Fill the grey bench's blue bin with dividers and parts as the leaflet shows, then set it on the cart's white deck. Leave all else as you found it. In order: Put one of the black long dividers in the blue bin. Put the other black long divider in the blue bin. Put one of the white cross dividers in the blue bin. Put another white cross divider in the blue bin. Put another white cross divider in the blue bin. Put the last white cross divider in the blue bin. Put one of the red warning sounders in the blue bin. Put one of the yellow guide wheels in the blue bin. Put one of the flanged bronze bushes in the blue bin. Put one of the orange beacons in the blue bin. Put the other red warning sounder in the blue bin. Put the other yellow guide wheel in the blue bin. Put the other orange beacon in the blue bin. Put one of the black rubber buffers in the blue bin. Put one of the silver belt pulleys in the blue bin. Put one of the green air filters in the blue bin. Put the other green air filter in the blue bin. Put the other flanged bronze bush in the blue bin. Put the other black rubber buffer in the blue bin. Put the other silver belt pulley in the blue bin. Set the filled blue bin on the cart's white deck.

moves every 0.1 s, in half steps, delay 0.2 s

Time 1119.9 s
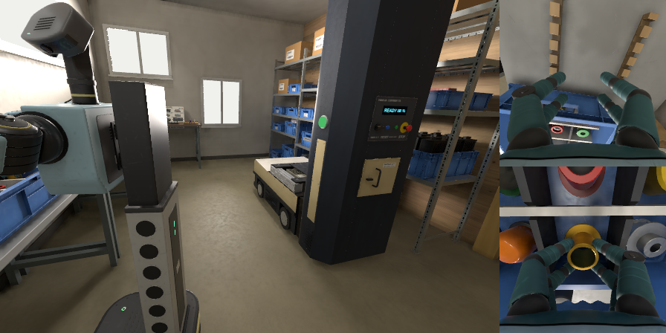C518 R247586467500600500405500470024t519481630i519521631m481518630r481483630e312517504 L284558305500600500412500453047t519532631i519468631m481469631r481532630e357515287

hold
hold
hold
Rt499515495i501474489m501476489r501522490
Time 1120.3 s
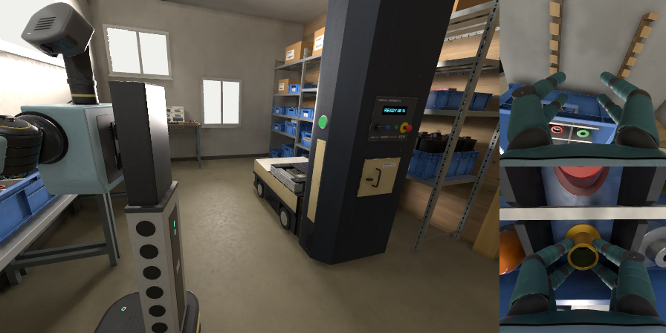C518 R247591467500600500405500470024t519481630i519521631m481518630r481483630e312518504 L284558305500600500412500453047t519532631i519468631m481469631r481532630e358515287

Rt500505498i500491497m500492497r500508497
R503494501t500499500i500501500m500501500r500499500
Rt500497500i500503500m500503500r500497500
Rt500496500i500505500m500505500r500496500
Rt499492500i500507500m500509500r500491500
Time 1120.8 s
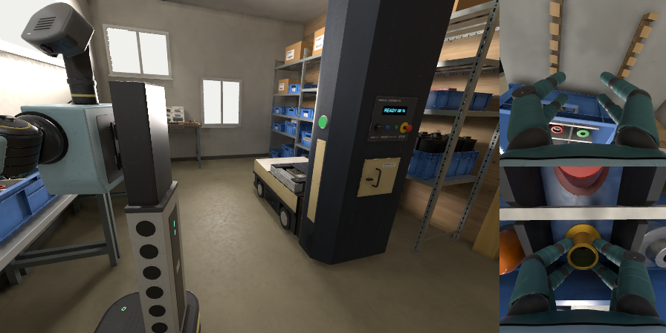C518 R247591467500600500405500470027t519479630i519523631m481520631r481481630e312518504 L284558305500600500412500453047t519532631i519468631m481469631r481532630e357515287

Rt499492500i500507500m500509500r500490500
Rt499495500i500503500m500506500r500493500
R503498501t500495500i500505500m500506500r500493500
R503486501t500494500i500506500m500507500r500493500
